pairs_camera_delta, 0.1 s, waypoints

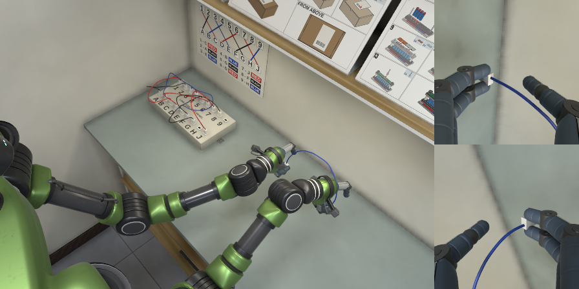R 365 169 1193, 58 34 74, -73 63 29, 43, tips 0 -31 146, 12 30 147, -12 30 147. L 241 50 1323, 59 1 81, 46 -82 -33, 40, tips 0 29 145, 12 -28 146, -12 -28 146. Base. Camera 1218, 0 -65 -76

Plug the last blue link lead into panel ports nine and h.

R: position x=+0 y=+0 z=+0 rotation rx=-0.1 ry=+0.1 rz=+0.0 grip=-1 thumb thumb_x=+0 thumb_y=+0 thumb_z=+0 index index_x=+0 index_y=+0 index_z=-1 middle middle_x=+0 middle_y=+0 middle_z=+0 | L: position x=+0 y=+1 z=+0 rotation rx=+0.1 ry=+0.4 rz=-0.7 grip=+1 index index_x=+0 index_y=+0 index_z=+0 middle middle_x=+0 middle_y=+0 middle_z=+0 | base forward=+16 left=+129 turn_left=-0.1
